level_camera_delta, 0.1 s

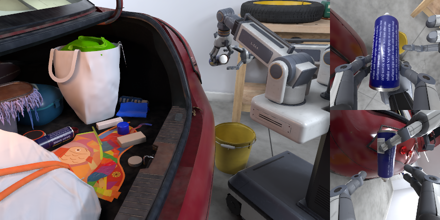R 346 419 1545, -95 9 -31, -16 -96 22, 83, tips 0 -51 146, 12 50 147, -12 50 147. L 292 409 1471, 2 97 23, 95 -9 30, 45, tips 0 32 145, 12 -32 146, -12 -28 146. Camera 1193, -1 43 90, 100 2 0

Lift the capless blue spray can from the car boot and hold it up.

R500500500500500500501t500500500i500500500m500500500 L500499500500500500486t500470489i500523494m500521493
